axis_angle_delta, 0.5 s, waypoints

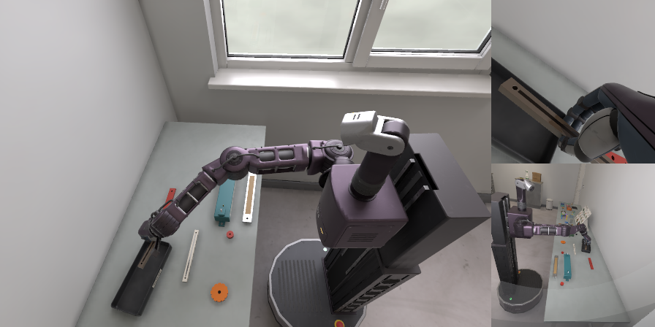R 667 9 102, 0 0 -100, 94 -33 0, 12, tips 12 27 104, 20 51 105, 6 51 105, -9 35 47, -18 35 43. Base. Camera 321 350 942, 3 -62 -78, -100 0 -4

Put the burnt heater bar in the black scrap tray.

position: 0.1 0.1 0.0; gripper: 0.0; thumb: 0.1 0.9 -0.3; index: 0.0 -0.5 -0.1; middle: 0.0 -0.4 -0.1; ring: 0.0 0.0 0.0; little: 0.0 0.0 0.0
base: 4.5 4.6 4.4
